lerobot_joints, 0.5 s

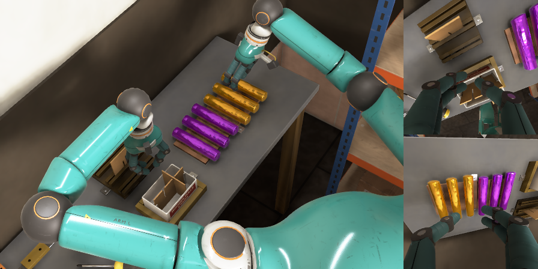R joints 107 19 -33 56 67 -102 -79, 618 59 149, 3 30 -95, -64 74 21, 38, tips 0 -28 145, 12 27 147, -12 27 147. L joints 114 99 -83 119 -76 85 -36, 430 337 119, -1 0 -100, 17 -99 0, 13, tips 0 16 145, 12 -14 146, -12 -14 147. Torso joints 386. Base. Camera -278 298 1190, 58 -8 -81, -22 -97 -6
{"right_j1.pos": 107.1, "right_j2.pos": 19.1, "right_j3.pos": -32.8, "right_j4.pos": 55.6, "right_j5.pos": 66.8, "right_j6.pos": -102.0, "right_j7.pos": -78.6, "right_grip.pos": 30, "right_thumb_x.pos": 0.0, "right_thumb_y.pos": -27.8, "right_thumb_z.pos": 145.1, "right_index_x.pos": 11.5, "right_index_y.pos": 27.0, "right_index_z.pos": 146.6, "right_middle_x.pos": -11.5, "right_middle_y.pos": 27.0, "right_middle_z.pos": 146.6, "left_j1.pos": 114.4, "left_j2.pos": 99.1, "left_j3.pos": -82.5, "left_j4.pos": 118.9, "left_j5.pos": -75.5, "left_j6.pos": 85.4, "left_j7.pos": -35.6, "left_grip.pos": 10, "left_thumb_x.pos": 0.0, "left_thumb_y.pos": 15.8, "left_thumb_z.pos": 145.5, "left_index_x.pos": 11.5, "left_index_y.pos": -14.3, "left_index_z.pos": 146.1, "left_middle_x.pos": -11.5, "left_middle_y.pos": -14.4, "left_middle_z.pos": 146.7, "t1.pos": 386.0, "forward.pos": 0.0, "left.pos": 0.0, "turn_left.pos": 0.0}

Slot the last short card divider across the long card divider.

{"right_j1.pos": 107.2, "right_j2.pos": 19.1, "right_j3.pos": -32.7, "right_j4.pos": 55.6, "right_j5.pos": 66.8, "right_j6.pos": -102.0, "right_j7.pos": -78.6, "right_grip.pos": 30, "right_thumb_x.pos": 0.0, "right_thumb_y.pos": -28.0, "right_thumb_z.pos": 145.2, "right_index_x.pos": 11.5, "right_index_y.pos": 26.8, "right_index_z.pos": 146.2, "right_middle_x.pos": -11.5, "right_middle_y.pos": 26.8, "right_middle_z.pos": 146.2, "left_j1.pos": 115.1, "left_j2.pos": 95.7, "left_j3.pos": -85.9, "left_j4.pos": 103.5, "left_j5.pos": -76.1, "left_j6.pos": 85.9, "left_j7.pos": -94.6, "left_grip.pos": 10, "left_thumb_x.pos": 0.0, "left_thumb_y.pos": 15.5, "left_thumb_z.pos": 145.4, "left_index_x.pos": 11.5, "left_index_y.pos": -13.9, "left_index_z.pos": 146.0, "left_middle_x.pos": -11.5, "left_middle_y.pos": -14.2, "left_middle_z.pos": 146.8, "t1.pos": 385.3, "forward.pos": 0.0, "left.pos": 0.0, "turn_left.pos": 0.0}
